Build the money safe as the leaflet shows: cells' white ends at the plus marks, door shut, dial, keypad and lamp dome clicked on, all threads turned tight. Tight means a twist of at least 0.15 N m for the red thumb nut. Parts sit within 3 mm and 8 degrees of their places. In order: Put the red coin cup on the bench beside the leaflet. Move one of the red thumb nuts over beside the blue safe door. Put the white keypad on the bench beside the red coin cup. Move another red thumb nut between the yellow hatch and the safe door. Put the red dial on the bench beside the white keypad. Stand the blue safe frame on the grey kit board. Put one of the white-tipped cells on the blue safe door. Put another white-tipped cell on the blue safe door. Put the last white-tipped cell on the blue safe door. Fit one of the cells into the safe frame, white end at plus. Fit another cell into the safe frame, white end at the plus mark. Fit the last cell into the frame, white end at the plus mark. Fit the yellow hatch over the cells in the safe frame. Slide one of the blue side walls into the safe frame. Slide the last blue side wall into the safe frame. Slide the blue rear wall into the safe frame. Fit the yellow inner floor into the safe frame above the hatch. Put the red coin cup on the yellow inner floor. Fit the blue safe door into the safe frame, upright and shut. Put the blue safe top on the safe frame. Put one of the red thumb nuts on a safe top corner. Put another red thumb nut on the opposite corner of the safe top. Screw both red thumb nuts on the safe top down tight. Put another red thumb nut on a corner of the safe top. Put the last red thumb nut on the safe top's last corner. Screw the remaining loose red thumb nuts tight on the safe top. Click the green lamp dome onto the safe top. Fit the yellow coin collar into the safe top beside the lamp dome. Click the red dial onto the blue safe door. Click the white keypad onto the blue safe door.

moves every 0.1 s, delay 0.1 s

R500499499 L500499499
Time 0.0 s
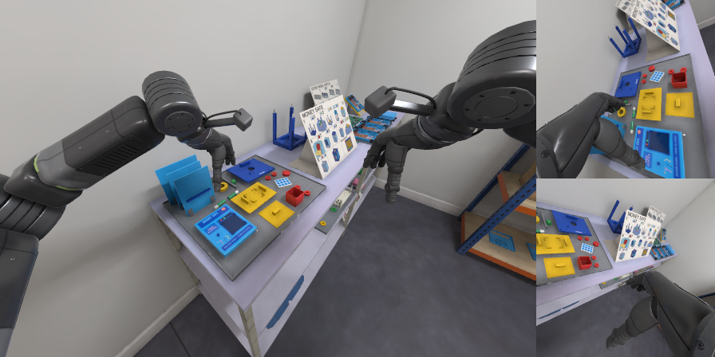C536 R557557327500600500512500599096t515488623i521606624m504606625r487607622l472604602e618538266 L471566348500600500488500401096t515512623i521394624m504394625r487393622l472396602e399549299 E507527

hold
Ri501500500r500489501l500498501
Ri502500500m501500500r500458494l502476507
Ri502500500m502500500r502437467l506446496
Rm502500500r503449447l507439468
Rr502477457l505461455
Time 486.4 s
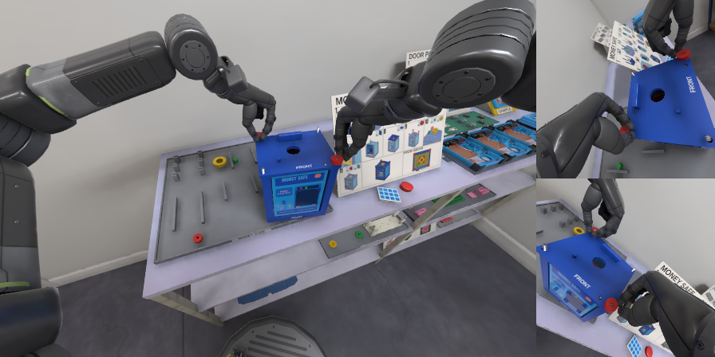C546 R539563328501600501471500596000t515539624i523549625m506550625r490540566l479539560e612516260 L494564349502600501420502441007t516469624i521455623m507441626r490459558l479460552e402530304 E512538

Rt503524489i497491495m499488493r500500497l500500497 L497501500500501500500
R499501499500503500500t504526488i497489495m499487493r500500497l501500497 L497501500500502500500r499498499l500499499
R499500499500508500500t502516493i498494497m500493496r500500497l501501497e495492500 L497501500500508500500
R499499499500515500500t501506498i499498500m500498499r500500497l501501497 L498501501500514501500
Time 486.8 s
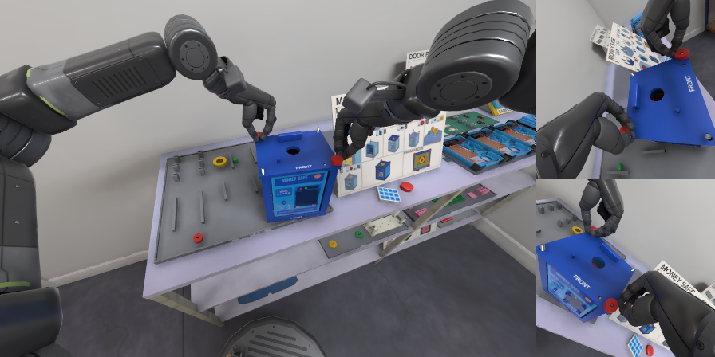C546 R539563328501600501474499597000t515543622i524547624m506548624r490540563l479539557e611516260 L494564349502600501418502443006t516469624i522455622m507441626r490458556l478458551e402530304 E512538

R499499500500519500500t500498500i500503501m499501500r500500497 L498501501500518500500
R498499500501520500500r500500497l500500498 L498500500500519500500t501471488i499504498m497525485
R499499500501520500500m500501500r500501498l500501498 L497500500500519500500e504505504
R499499499500519499500l500500499 L497500500500519501500t499473488i499503498
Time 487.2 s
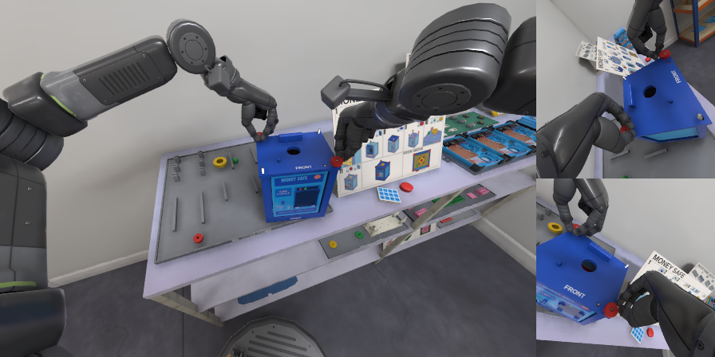C546 R539564328501600501498499600000t515540623i524549625m505549624r490540560l479540554e608512261 L494564349502600501407502464004t518467624i522455623m507442626r490457556l478458551e403534306 E512538

R499498499500519499500r500501500l500500501 L497500500500519501500
R499499499500520500500t501501500m500499500r500501501 L498500500500520500500t496474489
R499499500501520500500i499500500e482488506 L498500500500520500500
R499499500501520500500i499499500 L498500500501520500500
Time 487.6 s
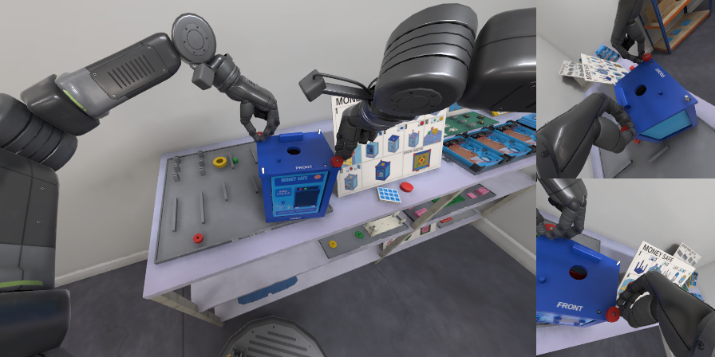C546 R539564328501600501524499597000t515541623i524550625m506550625r490541560l479540554e602508263 L494564349502600500401502489003t520466623i522453623m506443626r490457556l478458551e406536308 E512538

R499498499501520500500t500501500 L497500500501520501500t493476490i499505498
R500499499500519500500 L497500500500520501500
R500499499500519500500t500502500 L498500500500520500500t498474488i498509495m499518491
R500499499500518500500i499498499m500499499 L498500500500519500500
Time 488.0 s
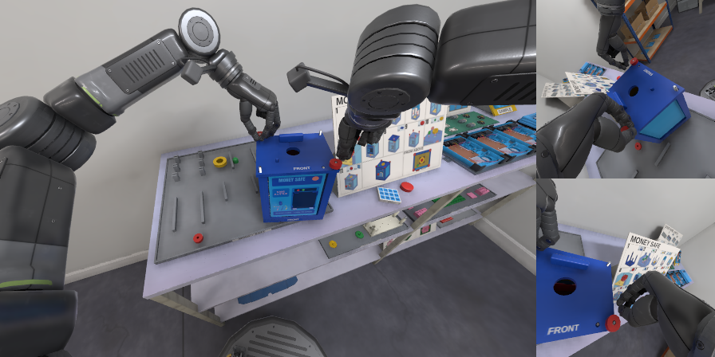C546 R539564328501600501552498586000t515541623i524550625m506549625r490541560l479540555e594503266 L494564349502600501402502519001t522465623i522453623m506443625r490457556l478458551e412538311 E512538

R499499499500512500500 L498499500500513500500
Lt496473488i497511496m499519491
L499499500
Ri500499500r499500501 Lt498477490
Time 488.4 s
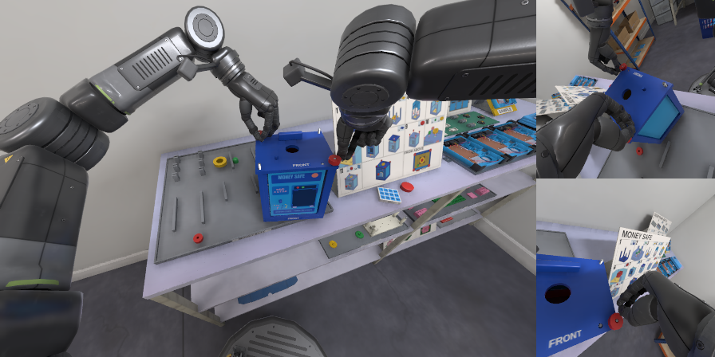C546 R539563328501600501561499580000t515541623i523550625m506549624r490541560l479540555e591503267 L494564349503600500405502530000t521460621i523451624m505449624r490457556l478458551e415539312 E512538

Rt500498500i500503500m501504500r499500502l500500501 Lt497486495i498506497m500506496r500501502l500501501
Rt500491501i501510501m501512501r500499504l501498503 Lt496502500i500494500m501492500r500502506l501502505
R499498500t500486501i501516501m500515501r500499505l500499504 Lt495513502i501486501m501485501l501502508
Rt500486501i500514500m500513501r500499503l500499504 Lt495515503i500484501m501483502r500501508
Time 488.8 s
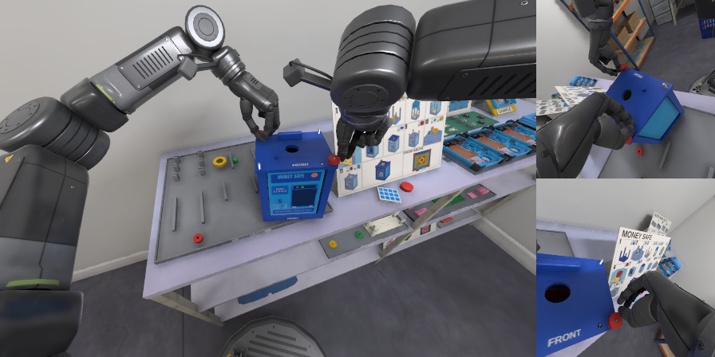C546 R539564328501600501560499580005t515536624i524556626m507557625r490541563l479539557e591503267 L494564349502600500405502530000t520458621i524447625m506446624r490459560l478460554e415539312 E512538

Rt501489500r500500502l500500502 Lt495518504i500486501l500501504
R500499499t501492500r500500501 Lt495514502i500489500m500495500r500501503l500500502
Rt500499500e498498499 Lt495509501i499494500m500498500r500500501
R501499498500501500500t500502500 Lt498502500i499495500e501496500
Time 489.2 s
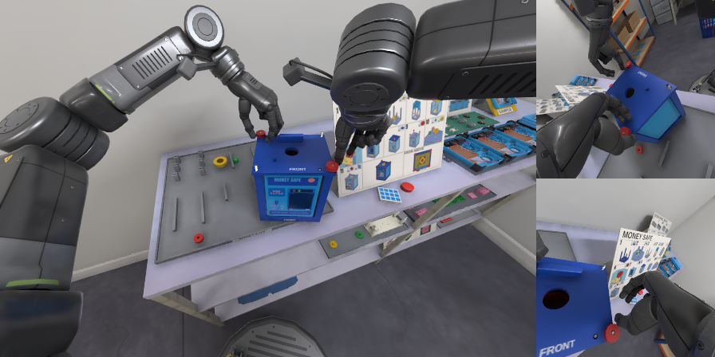C546 R539563328501600501560499580028t515524624i524567625m506567626r490540566l478539559e592503267 L494564349502600500405502530029t515476625i524432625m506432625r490460566l478461559e415539312 E512538

Lt501497499m501500500
Li500498500
hold
Lt500498500m499500500
Li501501501
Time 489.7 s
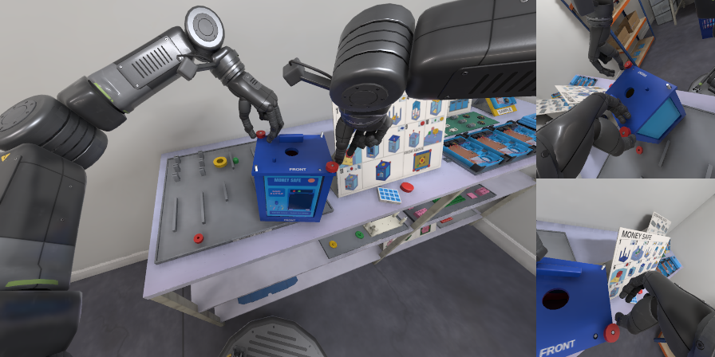C546 R539563327501600501561499579026t515526624i523567625m506567626r490540566l478539559e591502267 L494564349502600500405502530028t515474624i523430625m506433625r490460566l478461560e415538312 E512538

hold
Li501502501
hold
R501498499t500499500i500502500m500502500 L500498499t500502500i501500500m500498500
R501491499 L500491499500498501500i500499500
R500483499500499500500t500498500m500502500 L500483500500494500500
R499481498500494500500 L500483500500487500500
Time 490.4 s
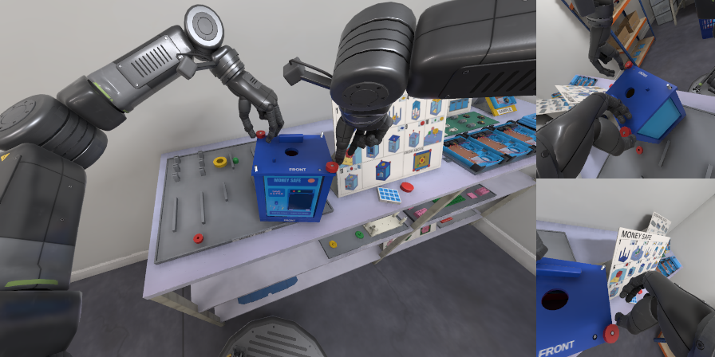C546 R540563327502600500561499579028t515525624i524568625m506568626r490540566l478539559e591502266 L494563349502600500404502529029t515475624i524431626m506431625r490460566l478461560e415538312 E512538

R498485497500489499500 L500490501500480499500
R498492496500483499500 L500496502500476499500
R497496496500478499500 L500498503500473499500e484493491
R496498496499475499500 L501498502499472499500
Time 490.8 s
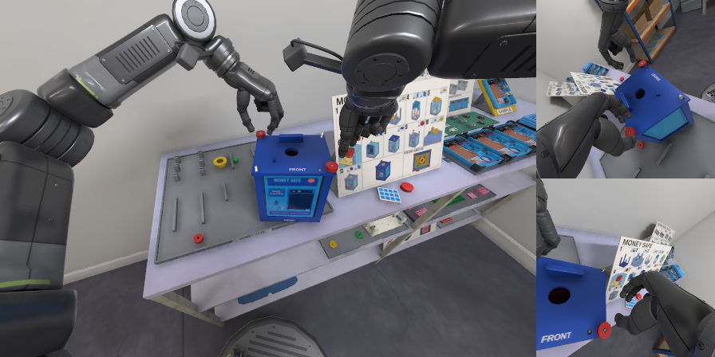C546 R539557327502600501550498587030t515524624i524569625m506569626r490540566l478539559e594501264 L494559350503600500400503506030t515476624i524430626m506431625r490460566l478461560e411535310 E512538

R496499495499474499500e518509493 L501499502499470498500
R496499495500474499500e518510493 L500499502500470498500
R496499494500473499500e519512493 L500499502500470498500
R496499494499473499500e518514495 L500498502499475499500
